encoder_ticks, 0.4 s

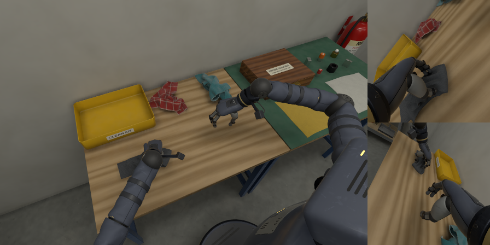R joints 70 56 -63 114 86 -65 -2, 501 -156 153, 2 2 -100, 55 83 3, 51, tips 15 14 125, 23 79 126, 6 80 125, -10 40 66, -21 39 60. L joints 64 43 -75 103 47 -58 36, 584 126 34, 7 1 -100, -89 46 -6, 44, tips 15 -17 124, 24 -76 126, 6 -76 125, -10 -40 66, -22 -39 60. Torso joints 652. Base. Camera 159 264 875, 49 -32 -81, -56 -83 -1
2849,2689,1327,3343,3021,1311,2020,51,15,14,125,23,79,126,6,80,125,-10,40,66,-21,39,60,2777,2537,1193,3217,2581,1392,2456,44,15,-17,124,24,-76,126,6,-76,125,-10,-40,66,-22,-39,60,652,0,0,2048

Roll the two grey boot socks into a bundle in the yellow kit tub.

2849,2689,1327,3343,3020,1311,2021,51,15,14,125,23,79,126,6,80,125,-10,40,66,-21,39,60,2818,2570,1206,3242,2641,1363,2454,48,15,-14,124,24,-79,126,6,-79,125,-10,-40,66,-21,-39,60,652,0,0,2048
